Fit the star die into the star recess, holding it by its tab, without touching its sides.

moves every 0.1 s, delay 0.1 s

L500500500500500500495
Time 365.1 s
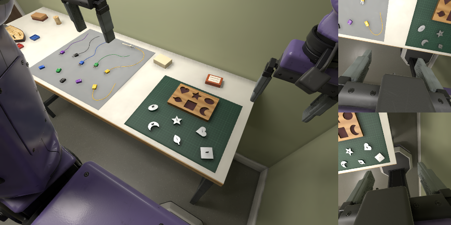C555 R558574303500600500586500449094e563503221 L450567360500600500586500449094e465503278

L504505498500498500500
L510512496500495500494
L519523492500491500500
L527532489500488500493
L534540486500486500500
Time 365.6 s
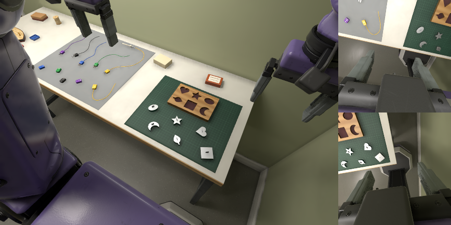C555 R558574303500600500586500449094e563503221 L455572359500600500590500456076e469504277

L539546484500485500493
L541549483500484500500e519506492
L542551482500484500493e507502494
L542551482500485500500e495498498
L542550482500485500493e490497503
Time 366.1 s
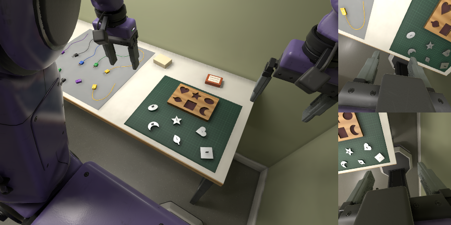C555 R558574303500600500586500449094e563503221 L470591352499600500597501475062e475506274

L543550482500485499500e494499508
L544550482500485499493e496500513
L544550482500485499500e498502518
L544550482500485499494e502504521
L543550482500485499500e505507524
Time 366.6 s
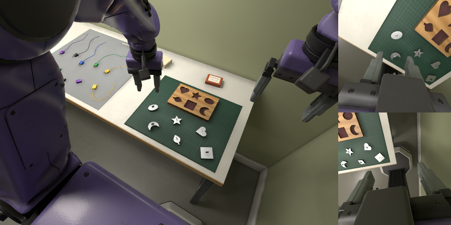C555 R558574303500600500586500449094e563503221 L487611345499600500600501495042e474506279

L544550482500485499500e511511525
L542547483500485499500e512513526
L538543484500485500500e515514523
L532535487501485500500e514513519
L526528489501486500497e512511516
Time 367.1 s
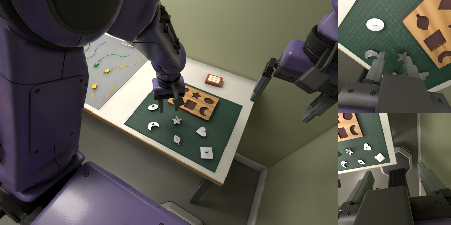C555 R558574303500600500586500449094e563503221 L502628339499600500599501515042e479511288

L519520492501488499497e508508512
L513513495500490499500e504506509
L508508497e502504506
hold
hold
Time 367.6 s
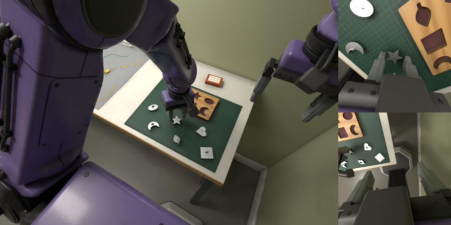C555 R558574303500600500586500449094e563503221 L508634336500600500596500528039e482513291

hold
L500500500500499500482
L499503500
L499507499500499500494
L499509499
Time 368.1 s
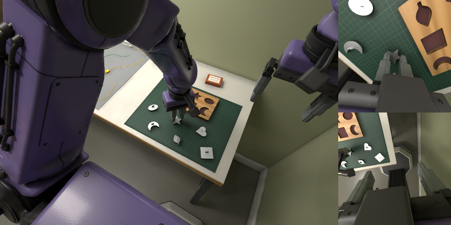C555 R558574303500600500586500449094e563503221 L508635336500600500596500529017e482514292

L499508499500499500500
L499506499
hold
hold
L500501500
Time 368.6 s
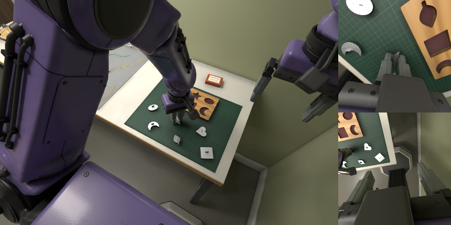C555 R558574303500600500586500449094e563503221 L507637336500600500596500530017e483515293

L500501500500500500484
hold
hold
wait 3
L500493500500503500500
L501484501500507500500
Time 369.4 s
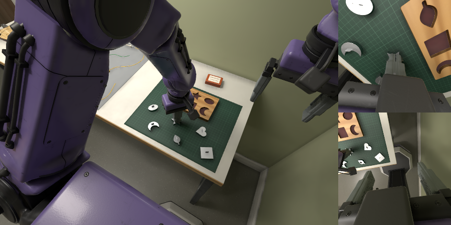C555 R558574303500600500586500449094e563503221 L507638336500600500596500530000e483515293

L504473505500511499500
L508466511500514500500
L517466524500516500500
L526471537500516500500
L533481548500516500500
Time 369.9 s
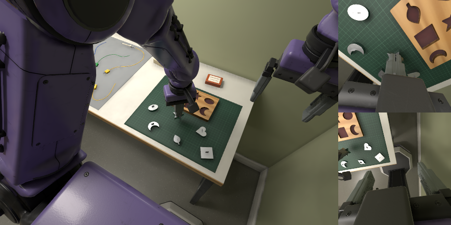C555 R558574303500600500586500449094e563503221 L510627340500600500599500514000e479512292

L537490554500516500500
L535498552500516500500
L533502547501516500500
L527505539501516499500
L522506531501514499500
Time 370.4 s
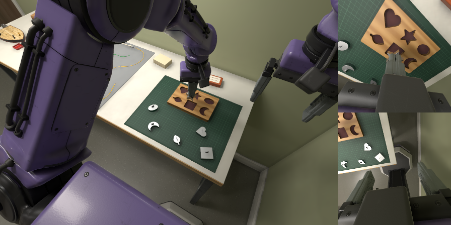C555 R558574303500600500586500449094e563503221 L524624359500600499600500493000e483522305

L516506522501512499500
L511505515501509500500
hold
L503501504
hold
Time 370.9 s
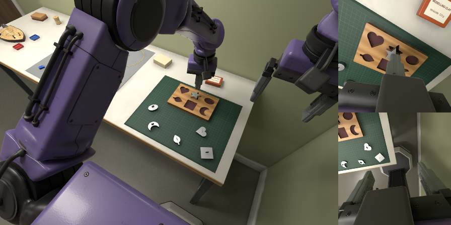C555 R558574303500600500586500449094e563503221 L529626366500600500598500479000e485527310

hold
hold
L497505497500498500532
L495510494500496500540
L494512493500495500500
L495510494500496500500
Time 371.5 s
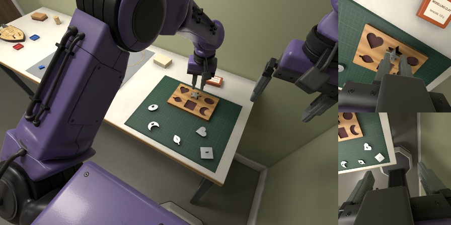C555 R558574303500600500586500449094e563503221 L528628366500600500598500481040e485527310

L498506497500497500500
L499503498
hold
hold
hold
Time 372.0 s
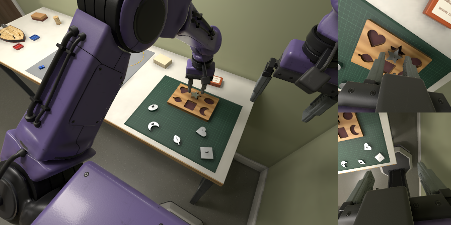C555 R558574303500600500586500449094e563503221 L527630365500600500599500484040e486527309

L500504500500500500481
L499508500500500500476
L499510500
L499510500
L500507500
L500505499
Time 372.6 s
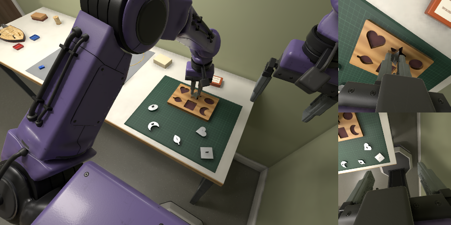C555 R558574303500600500586500449094e563503221 L527633365500600500599500484016e486529310

hold
hold
hold
L500500500500500500484
hold
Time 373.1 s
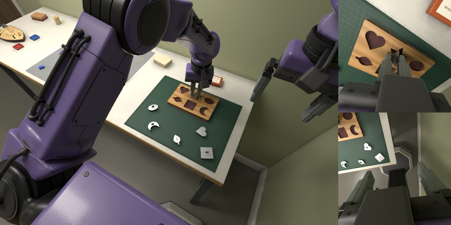C555 R558574303500600500586500449094e563503221 L527634364500600500599500484015e486529310

hold
hold
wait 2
L501482501500502500500
L502467503500504500500
L505468505500506499500
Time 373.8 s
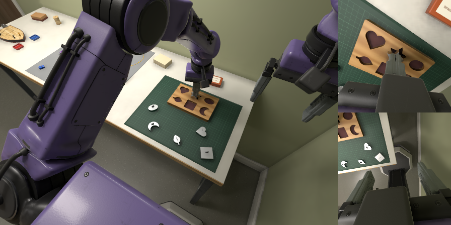C555 R558574303500600500586500449094e563503221 L527630365500600500599500483000e485528309

L506482506500505500500
L505497505499504500500
hold
hold
hold
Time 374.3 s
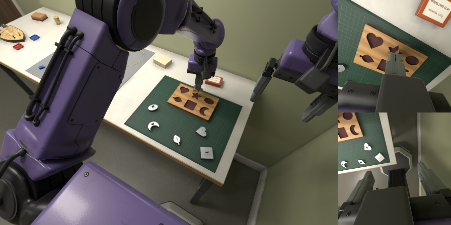C555 R558574303500600500586500449094e563503221 L529626366500600499598500478000e485528310

hold
hold
hold
L500501500
L500502498
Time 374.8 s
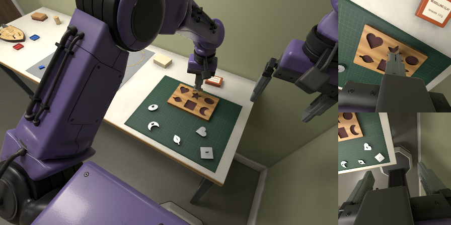C555 R558574303500600500586500449094e563503221 L529626367500600499598500478000e485528310

L499504497
L499505497
L499506498
L499507498
L500507498
